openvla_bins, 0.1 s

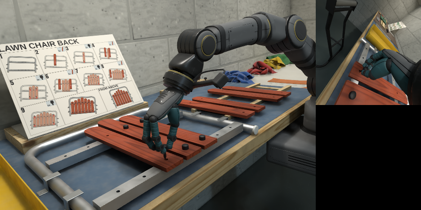R 13 82 512, 9 96 27, -85 22 -48, 8, tips 13 29 104, 21 48 105, 5 51 105. Base. Camera 289, -10 -96 -27

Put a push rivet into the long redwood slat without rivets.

128 130 128 128 128 128 0 128 128 128 128 128 128 128 128 128 128 128 128
